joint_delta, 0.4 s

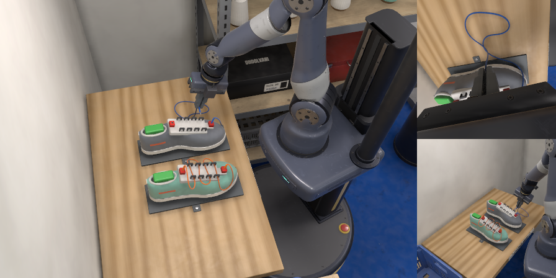R joints 52 18 121 21 29 37, 298 -241 116, 28 -8 -96, -92 27 -30, 4. Torso joints 540. Base. Camera 706 562 1239, -27 -49 -83, -88 48 0

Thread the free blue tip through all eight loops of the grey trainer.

R498510500507491492496
